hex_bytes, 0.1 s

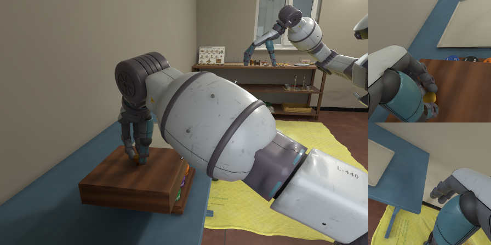R 397 148 1272, 0 100 0, -91 0 41, 119, tips 21 -14 152, 30 130 154, 6 130 155. L -124 296 556, 0 100 -1, 56 -1 -83, 18, tips 21 -41 152, 34 -79 154, 8 -79 154. Base. Camera 1265, -1 35 94, 100 2 0

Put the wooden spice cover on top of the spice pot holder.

8008008008008008000008008008008008008008008008008CC752808800800800F7B800800800800800800800800800800800800
